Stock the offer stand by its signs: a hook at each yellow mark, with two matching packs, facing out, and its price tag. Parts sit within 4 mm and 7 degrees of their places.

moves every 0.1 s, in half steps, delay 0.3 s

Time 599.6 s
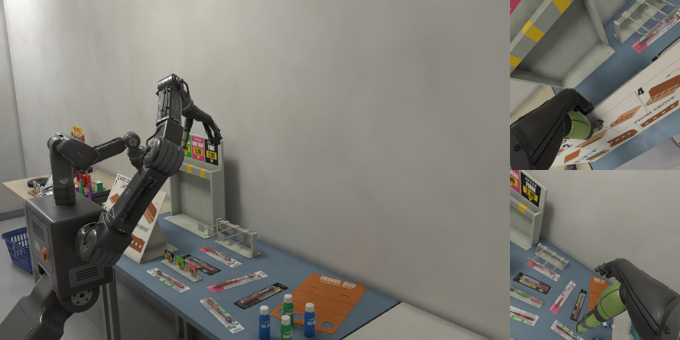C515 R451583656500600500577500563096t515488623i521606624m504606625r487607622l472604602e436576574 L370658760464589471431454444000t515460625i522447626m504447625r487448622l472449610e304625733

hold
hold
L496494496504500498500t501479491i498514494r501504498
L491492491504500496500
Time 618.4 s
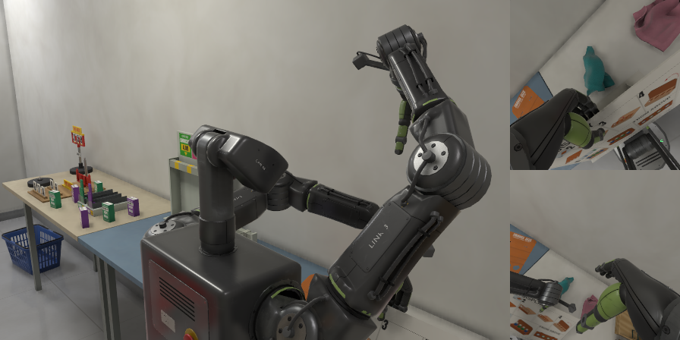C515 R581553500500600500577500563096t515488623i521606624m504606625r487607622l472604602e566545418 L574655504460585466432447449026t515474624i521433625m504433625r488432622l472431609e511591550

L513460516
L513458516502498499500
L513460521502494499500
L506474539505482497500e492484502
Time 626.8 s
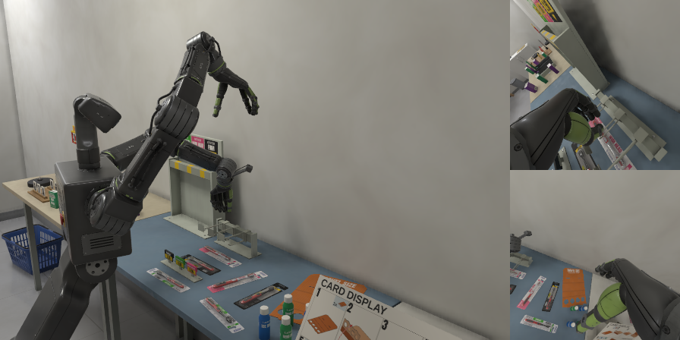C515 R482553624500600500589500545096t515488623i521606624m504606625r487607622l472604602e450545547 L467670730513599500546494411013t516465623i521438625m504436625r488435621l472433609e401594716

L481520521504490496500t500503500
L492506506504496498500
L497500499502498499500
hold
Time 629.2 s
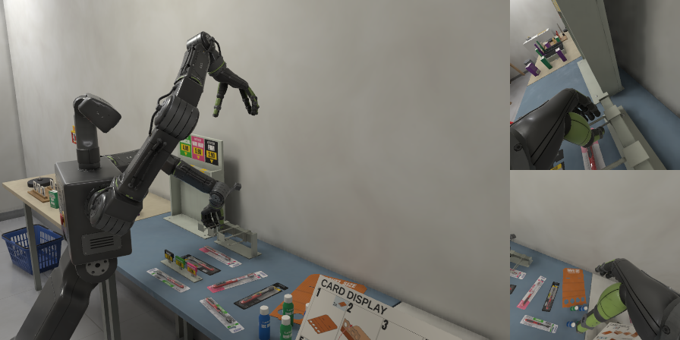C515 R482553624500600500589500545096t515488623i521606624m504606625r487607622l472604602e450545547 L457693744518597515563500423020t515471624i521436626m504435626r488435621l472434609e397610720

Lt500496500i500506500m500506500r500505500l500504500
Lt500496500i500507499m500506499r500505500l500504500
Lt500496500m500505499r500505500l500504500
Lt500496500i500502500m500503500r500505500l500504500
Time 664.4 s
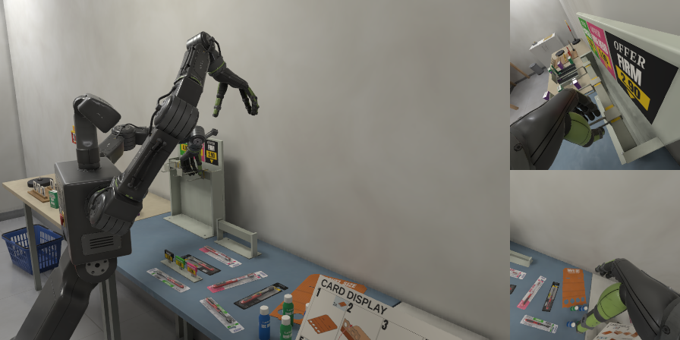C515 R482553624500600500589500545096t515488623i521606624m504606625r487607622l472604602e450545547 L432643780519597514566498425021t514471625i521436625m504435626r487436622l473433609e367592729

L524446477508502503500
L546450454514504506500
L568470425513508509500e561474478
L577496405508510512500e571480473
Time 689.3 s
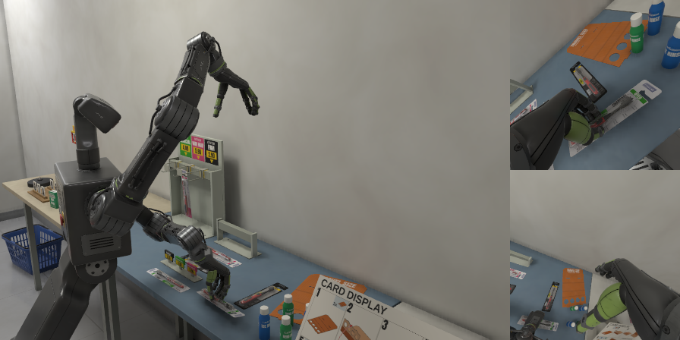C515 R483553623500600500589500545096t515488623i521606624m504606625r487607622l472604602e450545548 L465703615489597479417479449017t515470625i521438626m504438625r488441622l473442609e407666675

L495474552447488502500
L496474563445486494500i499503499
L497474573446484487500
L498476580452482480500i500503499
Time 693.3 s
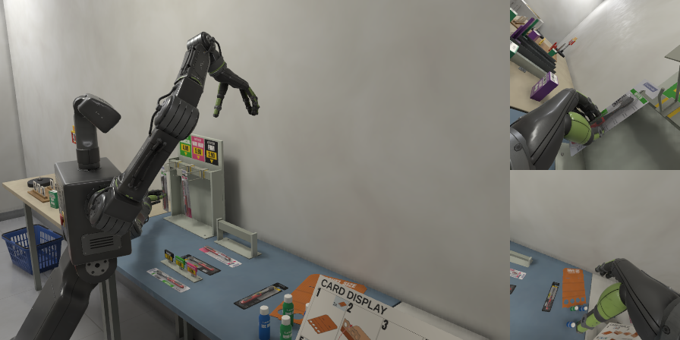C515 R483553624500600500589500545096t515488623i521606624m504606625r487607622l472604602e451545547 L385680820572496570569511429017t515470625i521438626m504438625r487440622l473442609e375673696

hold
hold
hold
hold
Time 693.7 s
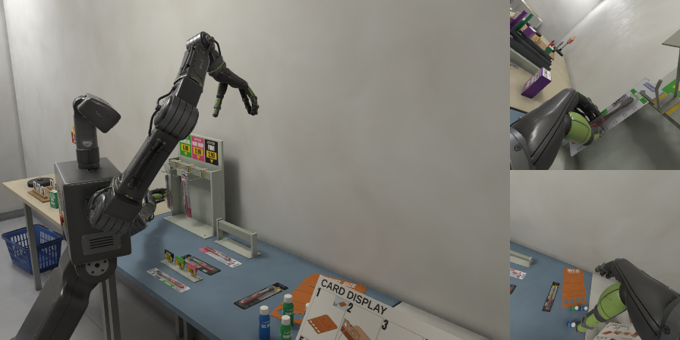C515 R482553624500600500589500545096t515488623i521606624m504606625r487607622l472604602e451545547 L389680822572496569569511429017t515470625i521438626m504438625r487440622l473442609e377670699

L500496496
hold
L500496496
L500494496
hold
Lt501495499
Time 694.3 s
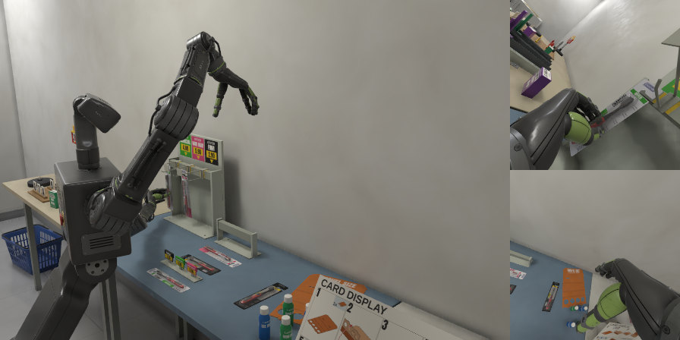C515 R482553624500600500589500545096t515488623i521606624m504606625r487607622l472604602e451545547 L389680822572496569569511429017t515470625i521438626m504438625r487440622l473442609e377670699

L501494497499500498500
L505492497498500496500
L507490496499502494500
L509490495499502494500
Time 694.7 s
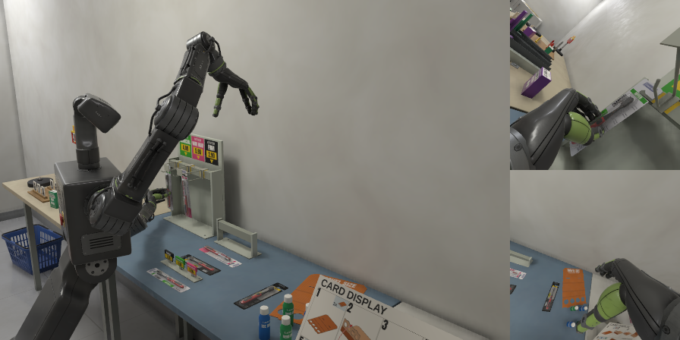C515 R482553624500600500589500545096t515488623i521606624m504606625r487607622l472604602e451545547 L389680822572496569569511429017t515470625i521438626m504438625r487440622l473442609e377671699

L509492495
L507494492
L507494487
L512496483
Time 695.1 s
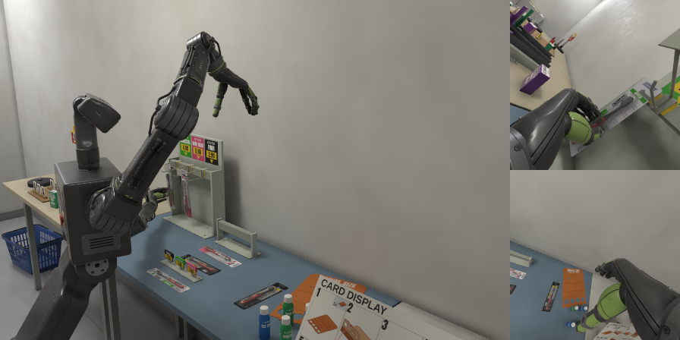C515 R482553624500600500589500545096t515488623i521606624m504606625r487607622l472604602e451545547 L391678822572494569569507428017t515470625i521438626m504438625r487440622l473442609e378671698

L515496481
L515496481
L513496482
L507496487e496508488
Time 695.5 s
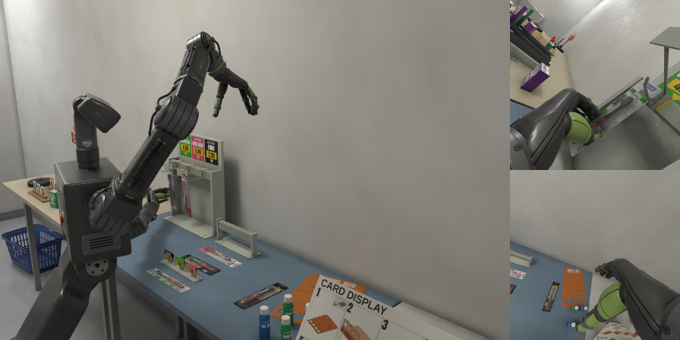C515 R482553624500600500589500545096t515488623i521606624m504606625r487607622l472604602e451545547 L393678819572494569569507428017t515470625i521438626m504438625r487440622l473442609e379672696

L503498492e495504494
L500502496e500498500
L499504498e506496504
L499506498e506496504
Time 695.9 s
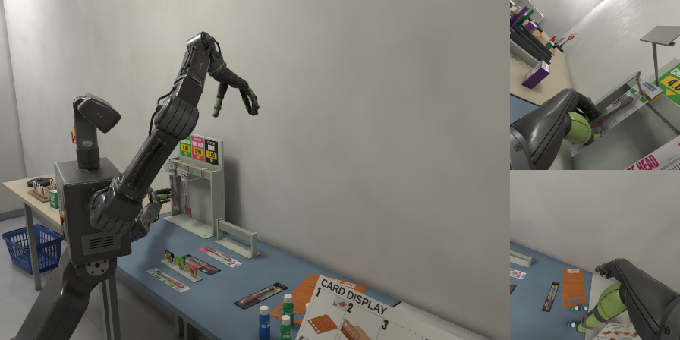C515 R483553624500600500589500545096t515488623i521606624m504606625r487607622l472604602e451545547 L396678817572494569569507428017t515470625i521437626m504438625r487440622l473442609e380674692

Le504496503
L499498498
hold
hold
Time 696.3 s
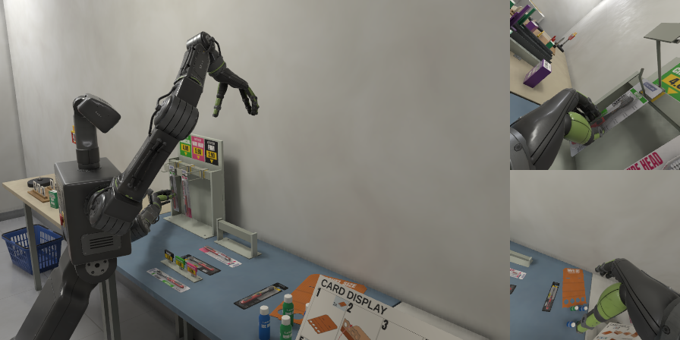C515 R482553624500600500589500545096t515488623i521606624m504606625r487607622l472604602e451545547 L396680817572494569569507428017t515470625i522438626m504438625r487440622l473442609e381673693

Lt500497500i500502500r500501500
Lt500499500i500499500r500501500
Lt500502500i500498500m500498500r500498500l500498500
Lt500504500i500496500m500495500r500495500l500495500
Lt500507499i500493499m500493500r500493500l500488500
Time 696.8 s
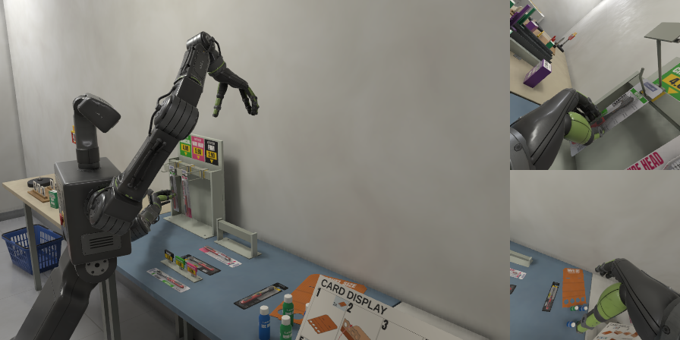C515 R482553624500600500589500545096t515488623i521606624m504606625r487607622l472604602e451545547 L396680817572494569569507428018t515470625i522437626m504438625r487440622l473442609e381673693

Lt500504499i500495499m500496500r500492500
Li500498499r500495499l500492500
Lt500499500l500497500
Lt500499500i499501500
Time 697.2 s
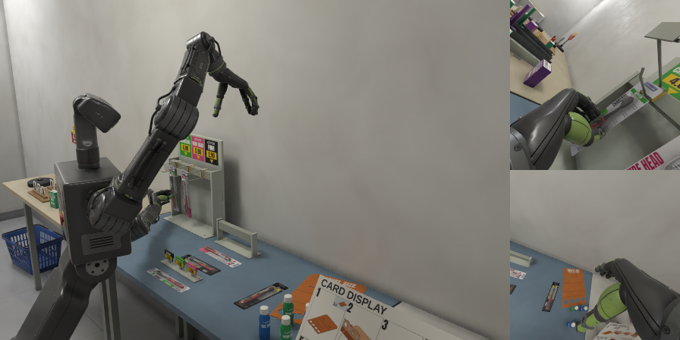C515 R482553624500600500589500545096t515488623i521606624m504606625r487607622l472604602e451545547 L396680817572494569569507428026t515474625i522433626m504433625r487436622l473437609e381673693

hold
hold
L497498495
hold
L498496496
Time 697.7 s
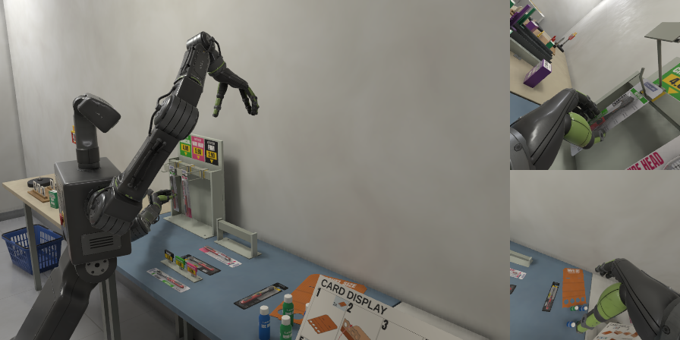C515 R482553624500600500589500545096t515488623i521606624m504606625r487607622l472604602e451545547 L396680817572494569569507428029t515475625i521432625m504431625r487431621l473429609e381673693

hold
hold
L491496491
L484496481
L484498468504506507500
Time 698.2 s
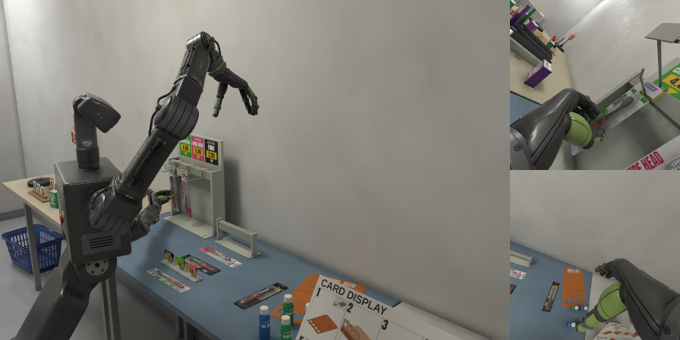C515 R482553624500600500589500545096t515488623i521606624m504606625r487607622l472604602e451545547 L396680816572494569569507428029t515475625i521432625m504431625r487431621l473429609e381673692

L492496453507514514500
L509500437513522525500
L526502424516530532500
L540506415516538537500
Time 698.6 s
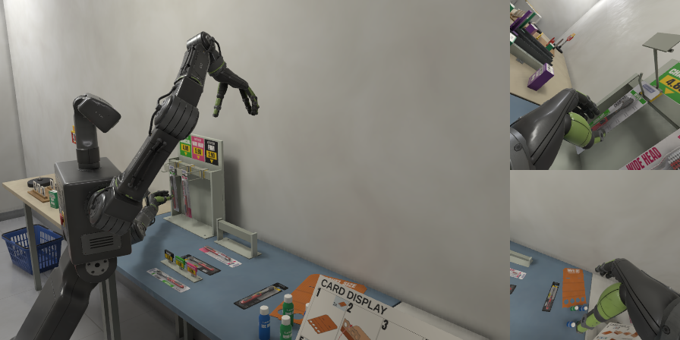C515 R482553624500600500589500545096t515488623i521606624m504606625r487607622l472604602e451545547 L393680812574496567567511426029t515475625i521432625m504431625r487431621l473429609e377677689

L550512408515542539500
L554516403514544538500
L556518402512546537500
L558520401508546538500
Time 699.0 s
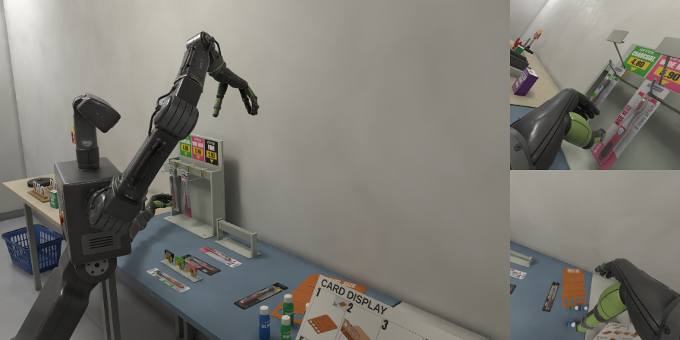C515 R482553624500600500589500545096t515488623i521606624m504606625r487607622l472604602e451545547 L400683794588510547542533415029t515475625i521432625m504431625r487431621l473429609e364684678

L559522403508546538500
L561522404508546538500
L562522410506544538500
L561520417505540536500
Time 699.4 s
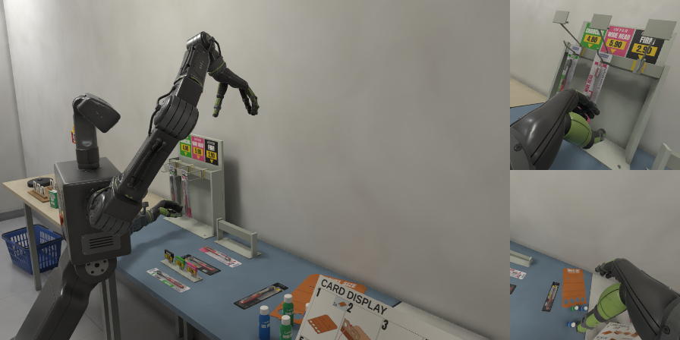C515 R482553624500600500589500545096t515488623i521606624m504606625r487607622l472604602e451545548 L413688772592534518500546411029t515475625i521432625m504431625r487431621l473429609e350687671

L559516426506536535500
L555512436507530532500
L553510444506526530500
L547508451507522528500
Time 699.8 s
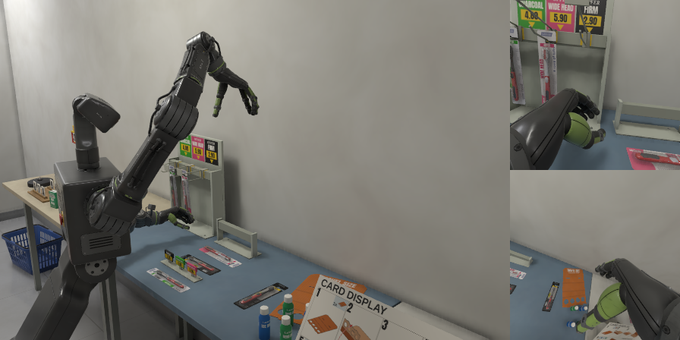C515 R482553624500600500589500545096t515488623i521606624m504606625r487607622l472604602e451545548 L426695752581558492460544419029t515475625i521432625m504431625r487431621l473429609e340685672

L545506455506520526500
L544504458506518526500
L540504464509514527500
L537504468509512527500
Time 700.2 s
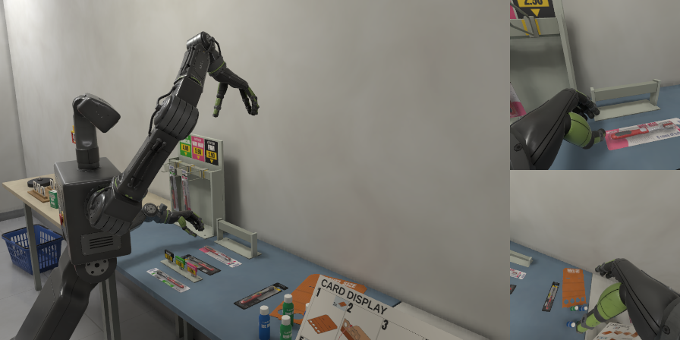C515 R482553624500600500589500545096t515488623i521606624m504606625r487607622l472604602e451545548 L436699740563576481437536431029t515475625i521432625m504431625r487431621l473429609e340683678

L536502469508510525500
L534500469510506524500
L533500472511504526500
L529498474511502526500
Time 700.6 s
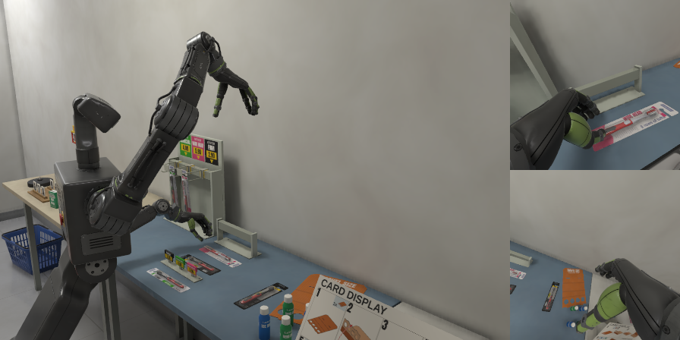C515 R483553624500600500589500545096t515488623i521606624m504606625r487607622l472604602e451545548 L444700733546586480425526439029t515475625i521432625m504431625r487431621l473429609e345682683

L528496475511502526500
L526496476511498526500
L526494476511496526500
L524492477513494525500
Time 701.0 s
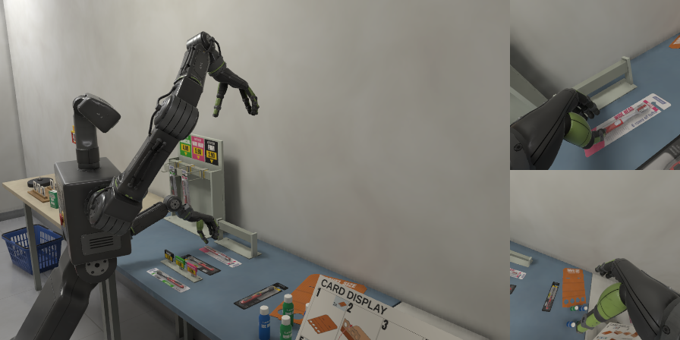C515 R482553624500600500589500545096t515488623i521606624m504606625r487607622l472604602e451545547 L451701727526596487418514444029t515475625i521432625m504431625r487431621l473429609e354681686

L520492481514494522500
L514492484511494517500
L508492489505496511500
L504494494503498505500
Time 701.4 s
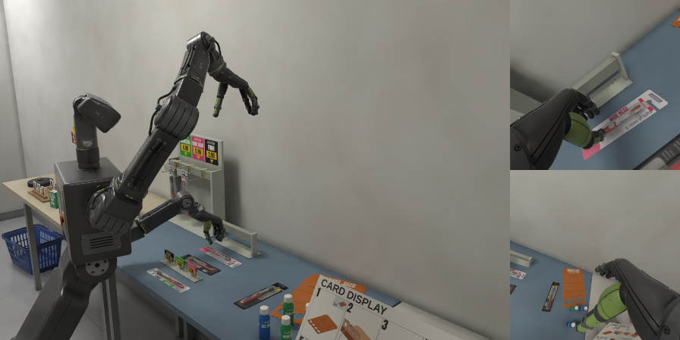C515 R483553624500600500589500545096t515488623i521606624m504606625r487607622l472604602e451545547 L456701723507600496418503442029t515475625i521432625m504431625r487431621l473429609e364680688

hold
hold
hold
hold
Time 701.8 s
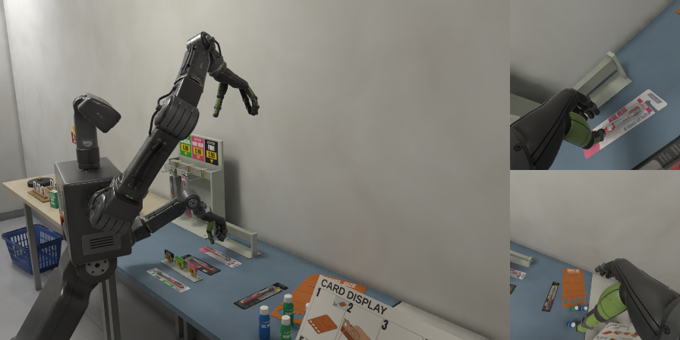C515 R483553624500600500589500545096t515488623i521606624m504606625r487607622l472604602e451545547 L457700721499600500420500440029t515475625i521432625m504431625r487431621l473429609e370679688

hold
L498500501
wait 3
L496508497t500502500i500498500m500498500r500498500l500498500
L496522497
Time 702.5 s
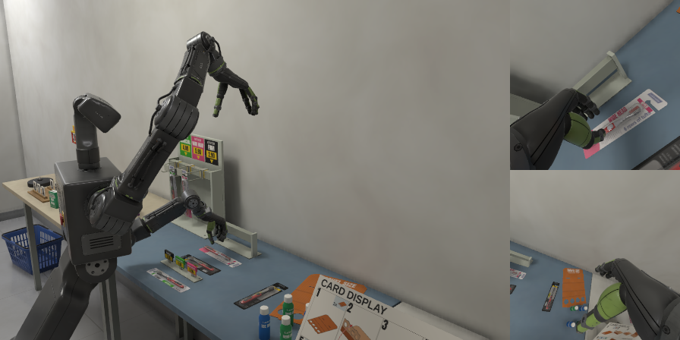C515 R483553624500600500589500545096t515488623i521606624m504606625r487607622l472604602e451545547 L457700722499600500420500440029t515475625i521432625m504431625r487431621l473429609e370679688

L496538497500502500500
L496550497
L496544497
L497530499502500499500
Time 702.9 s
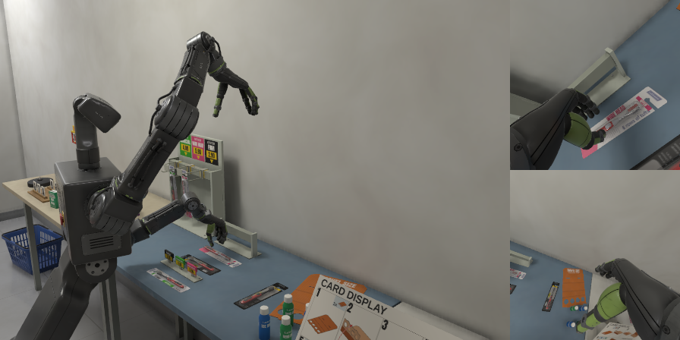C515 R483553624500600500589500545096t515488623i521606624m504606625r487607622l472604602e451545547 L457704721499600500420500440032t515477625i521430625m504430625r487429621l473428609e369680687

hold
L499502498
hold
hold
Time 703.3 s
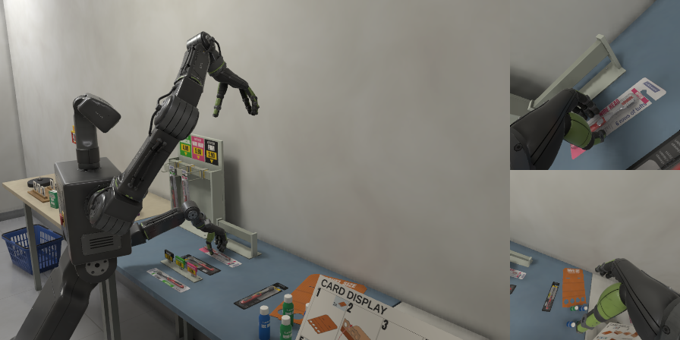C515 R483553624500600500589500545096t515488623i521606624m504606625r487607622l472604602e451545547 L456712721500600501419500441033t515477625i521430625m504430626r487429621l473427609e367681685

Lt500494500i500505500m500505500r500504500l500504500
hold
Lt500494500i500505500m500505500r500504500l500505500
Lt500495500i500505500m500506500r500504500l500505500
Lt500495500i500505500m500505500r500504500l500505500
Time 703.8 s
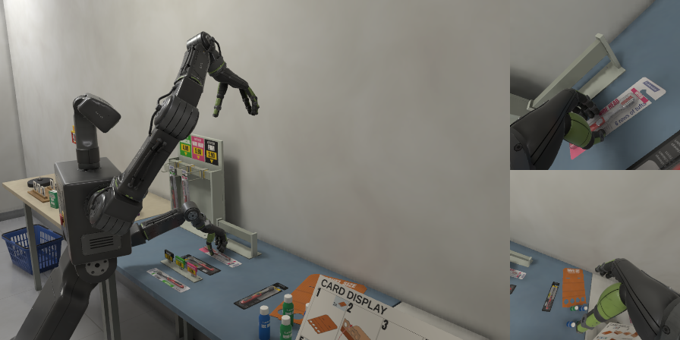C515 R483553624500600500589500545096t515488623i521606624m504606625r487607622l472604602e451545547 L456713721500600501419500441027t515474625i521432625m504432626r487431621l473429609e366681685

Lt500497500i500503500m500506500r500504500l500506500
Lt500497499m500501499r500508500l500506500
Lt501492498i500503499m500501499
Lt501487496i500505498m500502498
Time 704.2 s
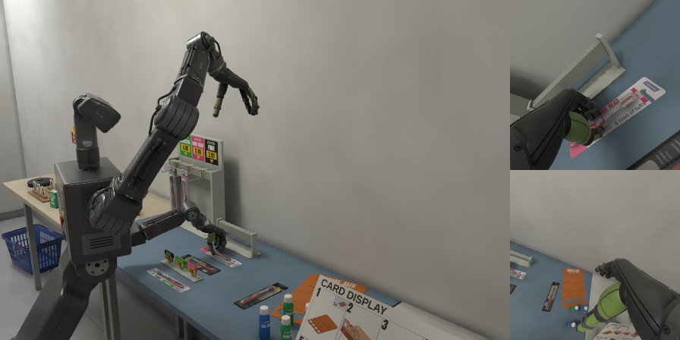C515 R483553624500600500589500545096t515488623i521606624m504606625r487607622l472604602e451545547 L456713721500600501419500441018t515470625i521437626m504438626r487436621l473436609e366681685

Lt501487496i500506498m500503499r500501500
Lt500487496i500507498m500504499r500502499l500501500
hold
hold
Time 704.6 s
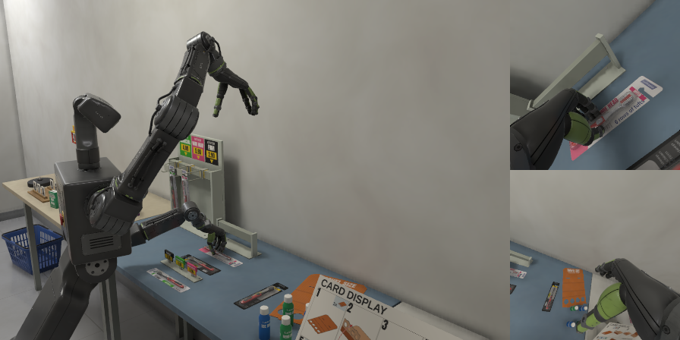C515 R483553624500600500589500545096t515488623i521606624m504606625r487607622l472604602e451545547 L456713721500600501419500441016t516469625i521437625m504438625r487441622l473441609e366681685

L497488499t499491498i500506499m500503499r501501500
L498476501500500496500t499493498i500505499m500502499
L498466505500496487500t499494498i500504499
L496462511500492478500t499494498i500503499m500501499
L493458517499488467500t499495499
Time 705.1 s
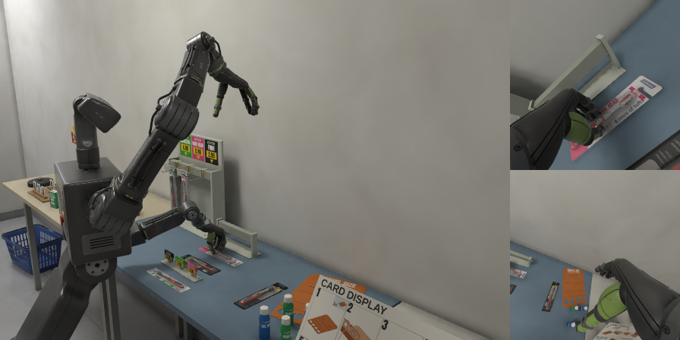C515 R483553624500600500589500545096t515488623i521606624m504606625r487607622l472604602e451545547 L456711721500600501419501441016t516469625i521437626m504439626r487441622l473442609e366681685

L485456523497486459500t499495499i500502499m500501500
L475458526494482454500t499496499
L465460529492478453500
L456466529491476455500
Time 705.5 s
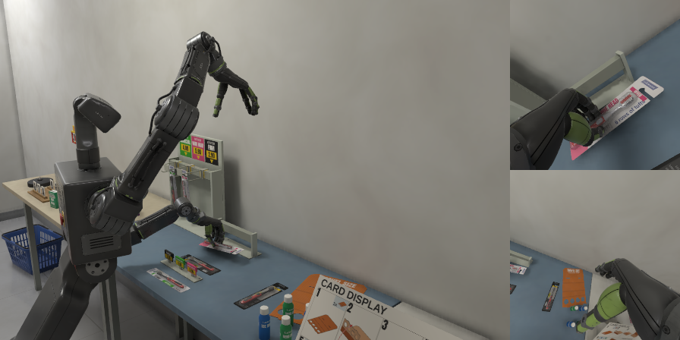C515 R483553624500600500589500545096t515488623i521606624m504606625r487607622l472604602e451545547 L456703724520598501425516435017t515470625i521437626m504439625r488441622l473442609e362682683

L452470529492476457500
L444476531492474457500
L438478532492472457500e447504457
L430478531490470458500t499496499e440498465
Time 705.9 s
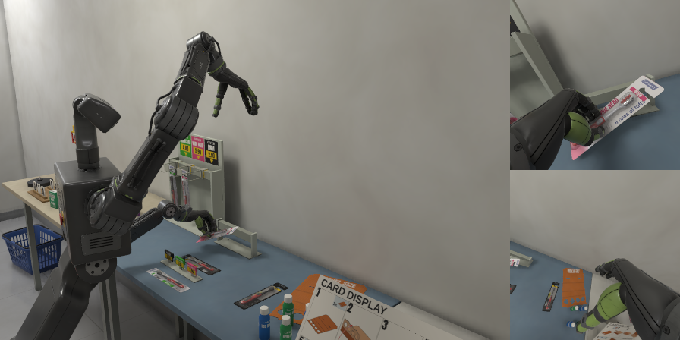C515 R482553624500600500589500545096t515488623i521606624m504606625r487607622l472604602e451545547 L451695730548587501443532424017t515470625i521437625m504439626r488441622l473442609e351685676

L424476532492470457500e452498455
L416478533494468458500e471500438
L414480534495466460500
L409480537495466460500
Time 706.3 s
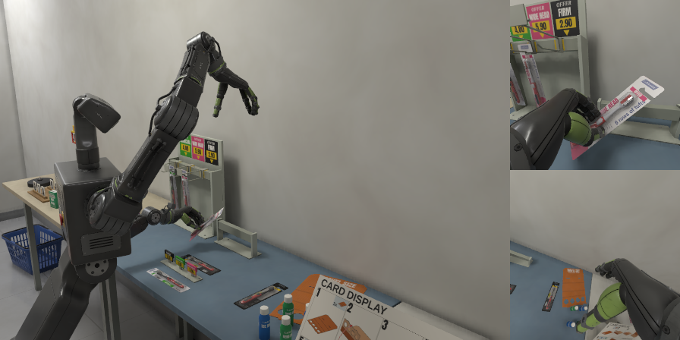C515 R482553624500600500589500545096t515488623i521606624m504606625r487607622l472604602e451545548 L436689739575565510477541412017t515470625i521437625m504439626r488441622l473442609e340686666

L404482542498464461500
L405488551499462462500
L408492562497462463500
L416498578496464466500
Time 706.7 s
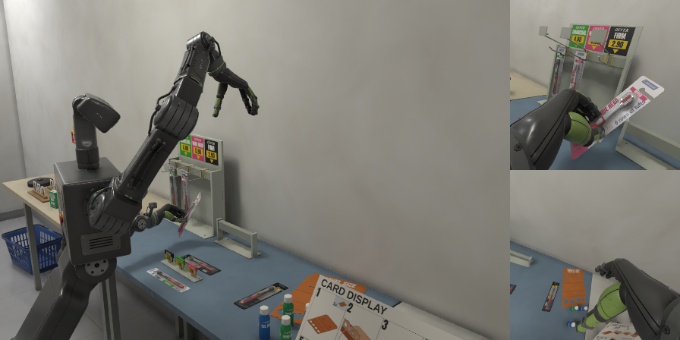C515 R482553624500600500589500545096t515488623i521606624m504606625r487607622l472604602e451545548 L418684748587541529512540409017t515470625i521437625m504439626r488441622l473442609e335686653

L426504589495466469500
L438506594494468470500
L449504598494470467500
L476498590496476470500
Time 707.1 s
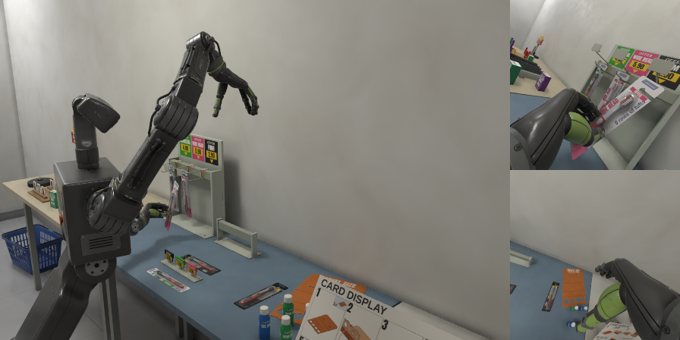C515 R482553624500600500589500545096t515488623i521606624m504606625r487607622l472604602e451545548 L398682764583519552546530416017t515470625i521437625m504439626r488441622l473442609e341687648

L505492580498484479500
L532488564502492486500
L549488552
L551490544503500496500
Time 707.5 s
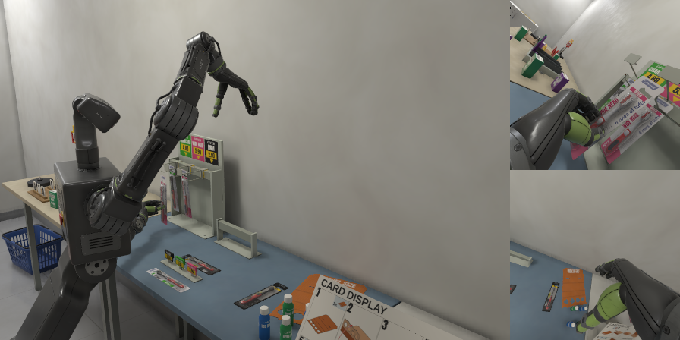C515 R482553624500600500589500545096t515488623i521606624m504606625r487607622l472604602e451545547 L389682784574503567566515427017t515470625i521437625m504439626r488441622l473442609e355689659

L548492538
L534494528
L520494517
L510496506
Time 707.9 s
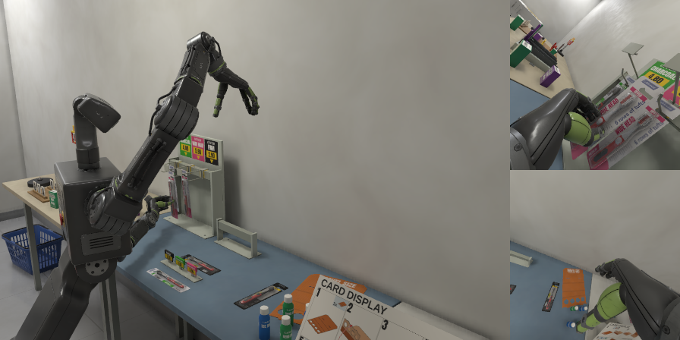C515 R483553624500600500589500545096t515488623i521606624m504606625r487607622l472604602e451545547 L399681796572497569569512428017t515470625i521437625m504439626r488441622l473442609e365686671

hold
hold
hold
L502494499499500498500
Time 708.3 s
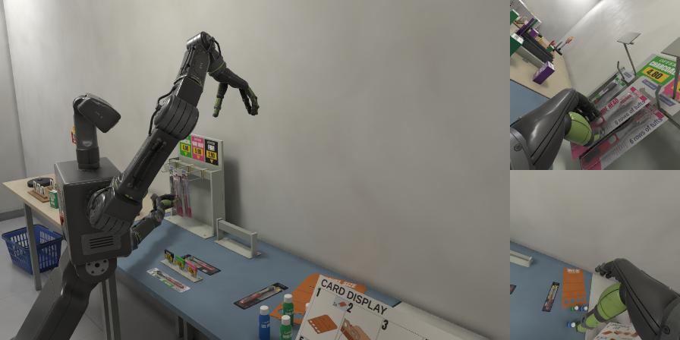C515 R482553624500600500589500545096t515488623i521606624m504606625r487607622l472604602e451545547 L403680800572497569569512428017t515470625i521437625m504439626r488441622l473442609e369684676

L504490500498502496500
L504488500496502497500
L504490500497502499500
L504494496
L506496490
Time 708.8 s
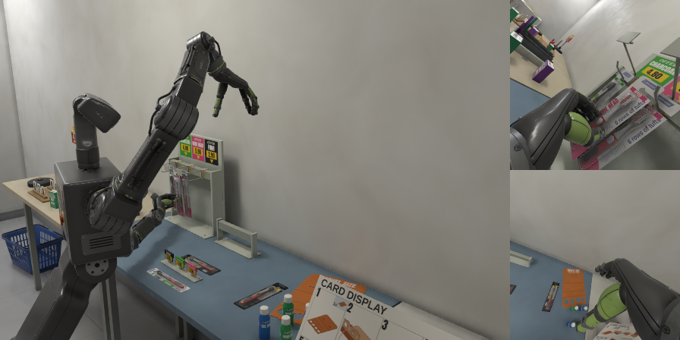C515 R482553624500600500589500545096t515488623i521606624m504606625r487607622l472604602e451545547 L404680800573497568568511428017t515470625i521437625m504439626r488441622l473442609e370684677

L511496486
L515496481
L516496478t500496499
L516498478
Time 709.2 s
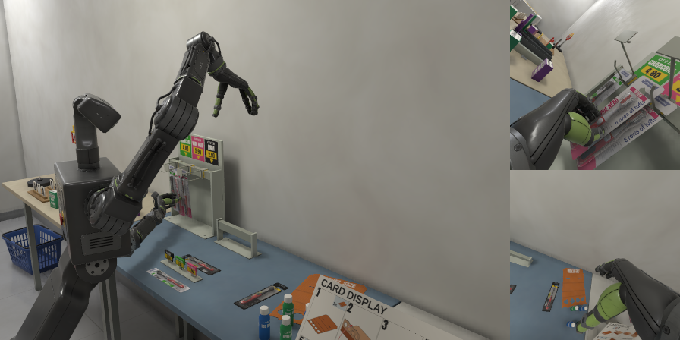C515 R482553624500600500589500545096t515488623i521606624m504606625r487607622l472604602e451545547 L405679799573498568568510427017t515470625i521437625m504439626r488441622l473442609e371684676

L512496483
L508496489
L504500494
L501506497
